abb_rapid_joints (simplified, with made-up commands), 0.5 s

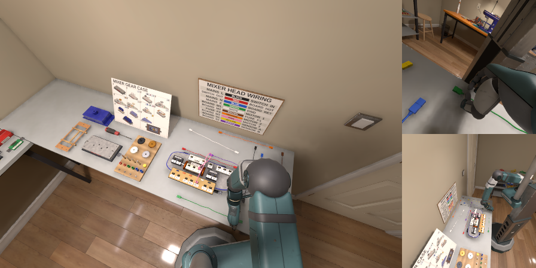R joints -81 70 102 47 -156, 134 278 14, 23 -12 -97, -48 -88 0, 2, tips 18 34 106, 18 60 107, 7 43 75. Torso joints 813. Base. Head 82 58. Camera -50 242 930, 7 52 -85, 99 -14 0
MoveAbsJ [-80.5,70.1,102.3,47.2,-156.1], v10, fine, tool0;
g_MoveTo 1.8;
Set_thumb [17.6,34.5,106.2];
Set_index [18.4,59.5,107.3];
Set_middle [6.6,43.2,74.5];
Set_torso [813.3];
Set_base [0.0,0.0,0.0];
Set_head [82.0,58.1];

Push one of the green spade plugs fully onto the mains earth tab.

MoveAbsJ [-79.9,73.0,100.3,46.3,-156.1], v40, fine, tool0;
g_MoveTo 2.1;
Set_thumb [17.4,34.3,106.3];
Set_index [18.3,59.7,107.4];
Set_middle [5.7,43.5,74.4];
